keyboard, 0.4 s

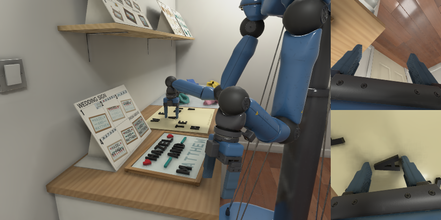R 32 440 1357, 0 100 0, 96 0 -29, 63. L 131 355 508, -17 98 -12, 30 -6 -95, 94. Base. Camera 463, -1 28 96, 100 2 0

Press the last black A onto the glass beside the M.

R> x24
